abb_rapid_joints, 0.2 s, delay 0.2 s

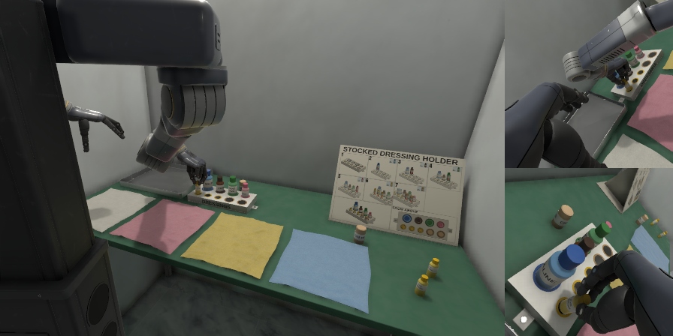R joints -35 57 39 33 -68 -100 108, 563 -111 90, -5 -3 -100, -9 -100 4, 7, tips 16 34 124, 24 56 126, 6 56 125, -10 43 56, -22 41 51. L joints 22 28 -1 117 54 -111 -36, 432 174 288, 16 -21 -97, -60 76 -26, 96, tips 15 12 123, 21 -106 124, 4 -106 125, -13 -107 122, -28 -104 102. Torso joints 639. Base. Camera -436 -315 541, 93 -2 -36, -1 -100 3
T_ROB_R: MoveAbsJ [-35.2,57.4,38.8,33.4,-68.1,-100.4,107.5], vmax, fine, tool0;
T_ROB_R: g_MoveTo 7.1;
T_ROB_R: Set_thumb [15.5,34.1,124.2];
T_ROB_R: Set_index [24.1,56.5,125.6];
T_ROB_R: Set_middle [6.5,55.8,125.0];
T_ROB_R: Set_ring [-10.0,43.2,56.1];
T_ROB_R: Set_little [-21.6,41.3,51.1];
T_ROB_L: MoveAbsJ [21.7,27.7,-0.6,116.9,54.5,-111.4,-36.3], vmax, fine, tool0;
T_ROB_L: g_MoveTo 96.0;
T_ROB_L: Set_thumb [15.1,12.0,123.1];
T_ROB_L: Set_index [21.1,-105.7,124.2];
T_ROB_L: Set_middle [4.0,-106.2,125.3];
T_ROB_L: Set_ring [-12.5,-106.9,121.6];
T_ROB_L: Set_little [-28.1,-104.4,102.2];
Set_torso [638.6];
Set_base [0.0,0.0,0.0];

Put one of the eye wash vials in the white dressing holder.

T_ROB_R: MoveAbsJ [-35.3,57.1,38.8,34.0,-67.9,-100.3,107.2], vmax, fine, tool0;
T_ROB_R: g_MoveTo 0.0;
T_ROB_R: Set_thumb [17.1,41.3,122.2];
T_ROB_R: Set_index [22.6,50.2,123.5];
T_ROB_R: Set_middle [6.4,53.7,124.0];
T_ROB_R: Set_ring [-10.1,43.4,55.9];
T_ROB_R: Set_little [-21.2,41.3,51.1];
Set_base [0.0,-0.1,0.0];
